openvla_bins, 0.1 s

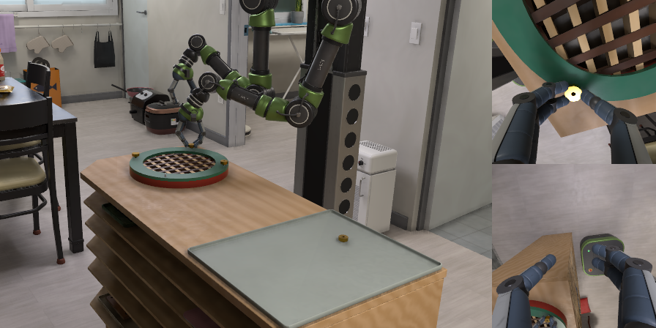R -265 -270 2484, -3 95 31, 83 -15 54, 54, tips 0 -36 146, 12 35 146, -12 35 147. L -202 -78 2186, -2 95 32, -99 2 -13, 15, tips 0 17 145, 12 -16 146, -12 -13 145. Base. Camera 1527, 3 -95 -32

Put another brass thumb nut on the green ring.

128 128 128 128 128 128 109 128 128 128 128 128 128 128 128 128 128 128 128 128 128 128 0 128 128 128 128 128 128 128 128 128 128 128 128
